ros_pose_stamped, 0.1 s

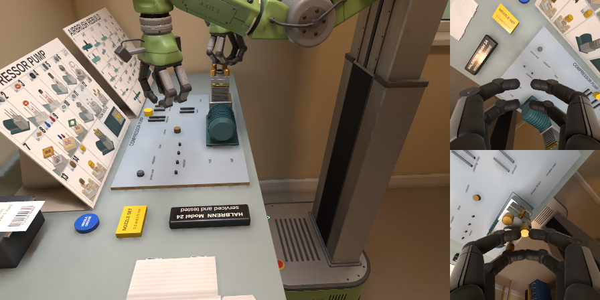R 335 -43 1001, -7 9 -99, -78 -63 0, 10, tips 18 -13 131, 18 13 131, -18 6 130, -18 -6 130. L 491 238 1007, 0 0 -100, 65 -76 0, 15, tips 19 15 131, 18 -16 131, -18 -15 130, -18 15 130. Base. Camera 390 846 1278, -4 -83 -55, -100 5 0
right_pose: {position: {x: 0.3352, y: -0.0427, z: 1.0007}, orientation: {x: -0.900, y: 0.431, z: 0.052, w: 0.026}}
right_gripper: {position: 0.0100}
right_thumb: {thumb_x: 0.0181, thumb_y: -0.0127, thumb_z: 0.1306}
right_index: {index_x: 0.0184, index_y: 0.0133, index_z: 0.1305}
right_middle: {middle_x: -0.0184, middle_y: 0.0057, middle_z: 0.1302}
right_ring: {ring_x: -0.0184, ring_y: -0.0059, ring_z: 0.1300}
left_pose: {position: {x: 0.4906, y: 0.2382, z: 1.0067}, orientation: {x: -0.938, y: -0.345, z: 0.000, w: 0.001}}
left_gripper: {position: 0.0149}
left_thumb: {thumb_x: 0.0186, thumb_y: 0.0154, thumb_z: 0.1308}
left_index: {index_x: 0.0184, index_y: -0.0155, index_z: 0.1308}
left_middle: {middle_x: -0.0184, middle_y: -0.0153, middle_z: 0.1304}
left_ring: {ring_x: -0.0184, ring_y: 0.0148, ring_z: 0.1303}
base: {forward: 0.0000, left: 0.0000, turn_left: 0.000}

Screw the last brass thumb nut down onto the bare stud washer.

right_pose: {position: {x: 0.3432, y: -0.0388, z: 1.0003}, orientation: {x: -0.758, y: 0.649, z: 0.044, w: 0.038}}
right_gripper: {position: 0.0000}
right_thumb: {thumb_x: 0.0182, thumb_y: -0.0068, thumb_z: 0.1277}
right_index: {index_x: 0.0184, index_y: 0.0053, index_z: 0.1266}
right_middle: {middle_x: -0.0184, middle_y: -0.0020, middle_z: 0.1262}
right_ring: {ring_x: -0.0184, ring_y: 0.0014, ring_z: 0.1260}
left_pose: {position: {x: 0.4904, y: 0.2383, z: 1.0066}, orientation: {x: -0.939, y: -0.345, z: 0.000, w: 0.000}}
left_thumb: {thumb_x: 0.0186, thumb_y: 0.0152, thumb_z: 0.1307}
left_index: {index_x: 0.0184, index_y: -0.0156, index_z: 0.1310}
left_middle: {middle_x: -0.0184, middle_y: -0.0145, middle_z: 0.1304}
left_ring: {ring_x: -0.0184, ring_y: 0.0151, ring_z: 0.1305}
